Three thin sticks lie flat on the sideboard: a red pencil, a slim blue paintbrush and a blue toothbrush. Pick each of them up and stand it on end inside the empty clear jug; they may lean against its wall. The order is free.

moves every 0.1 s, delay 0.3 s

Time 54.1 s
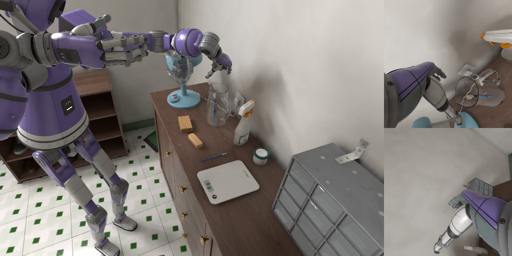C540 R466544378567487574574520436096t515488623i521606624m504606625r487607622e384603323 L535635507479590539409496460072t516512623i515395624m506456574r490460566e464603525

L494511484500510499500t499485499i499515496
L493514480500512499500t500489494i500512489
L492516476500514499500t500490488i501512484
L491519472500517499500t501490485i502510488
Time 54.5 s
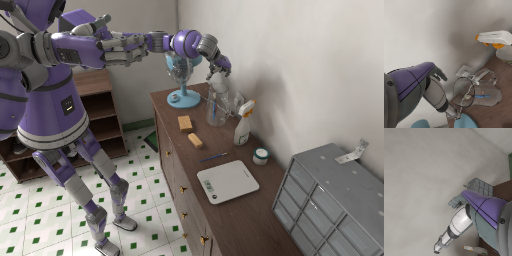C540 R466544378567487574574520436096t515488623i521606624m504606625r487607622e384603323 L534637504482590540406496466053t515500625i515409625m506456574r490460566e464604526

L491521469499519500500t501490488i502510494
L492521469499519500500t501488493i501509498
L493522468499519499500t501490498i501508500
L494521469499519499500t501489499i500505500e498505500
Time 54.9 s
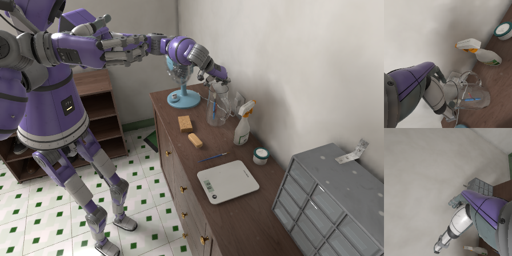C540 R466544378567487574574520436096t515488623i521606624m504606625r487607622e384603323 L530645493493590543401498488031t516486611i516424608m506456574r490460566e462607528

L496521470500519499500t500494500
L497521470500520499500t499505499i500501499m500501499r500500499
L498523470499520499500t500505500i501502500m500501501r500500501
L501521470499520499500t500499500i500502500r500500501
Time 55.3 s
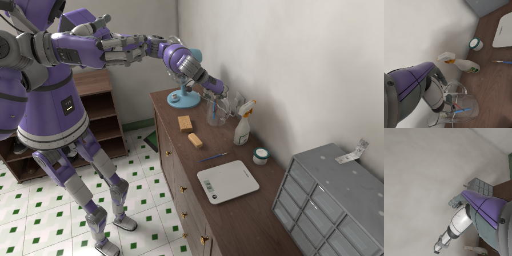C540 R466544378567487574574520436096t515488623i521606624m504606625r487607622e384603323 L528654480506590543401499517013t517473607i517433608m506456574r490460566e461610527

L503521471499519499500t501497500m500500501
L506521472499519499500t501496500
L509521473499519499500t500499500i500502500m500500499r500500499
L513521474500519499500i500502499m500500498r500500498
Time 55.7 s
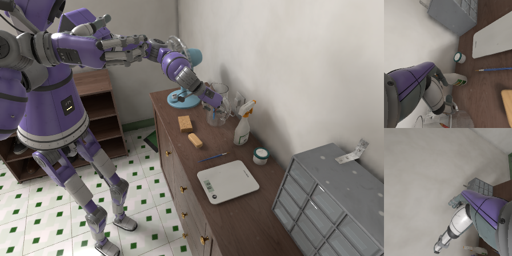C540 R466544378567487574574520436096t515488623i521606624m504606625r487607622e384603323 L529663466520590539410500544013t517474607i518435608m506457574r490460566e461614525

L516523474500520499500i500501500m500499500r500500499
L518523475499519498500t500499499i500501499m500500499
L519525478499519498500t501498500i500499500m500500501r500500501
L519527480499518499500
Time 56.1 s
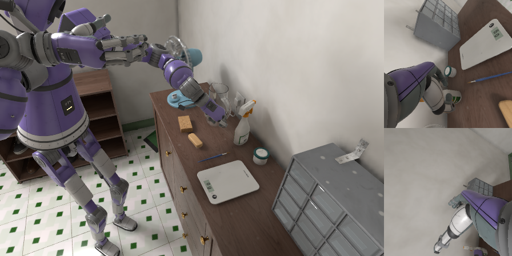C540 R466544378567487573574520436096t515488623i521606624m504606625r487607622e384603323 L533672454531590532427501568010t517472606i518437607m506457573r490460565e462618520

L519529484499517499500
L517528488499514499500t500499500
L514526494500510499500e507501480
L511521498500507499500
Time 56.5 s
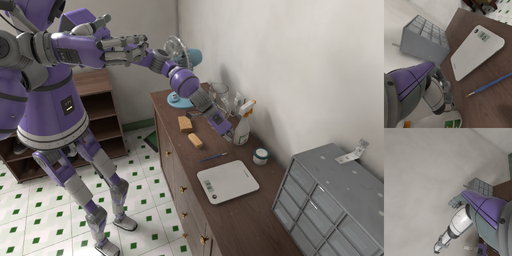C540 R466544378567487573574520436096t515488623i521606624m504606625r487607622e384603323 L542684444539590521448502586009t518471606i518436607m506457574r490460566e465621512

L508515501499505499500
L505509501
L502505501500501500500
hold
